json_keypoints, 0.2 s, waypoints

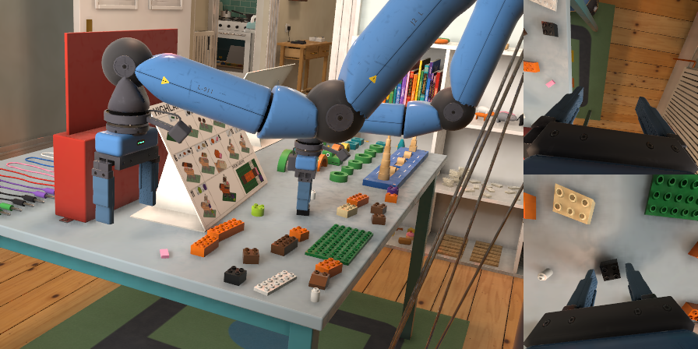R 466 -131 32, -1 0 -100, -31 95 0, 52. L 520 481 182, 0 0 -100, 0 100 0, 94. Base. Camera -66 1207 520, 42 -86 -29, -89 -46 7
{"right": {"points": [466.7, -131.1, 152.5, 477.4, -165.4, 32.5, 454.8, -97.1, 32.5]}, "left": {"points": [520.5, 481.4, 302.4, 520.4, 538.4, 182.4, 520.4, 424.4, 182.4]}, "base": [0.0, 0.0, 0.000]}

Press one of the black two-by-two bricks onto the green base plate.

{"right": {"points": [465.7, -131.9, 140.2, 477.8, -164.7, 19.9, 452.8, -97.3, 20.5]}, "left": {"points": [520.4, 481.3, 302.3, 520.4, 538.3, 182.3, 520.4, 424.3, 182.3]}}
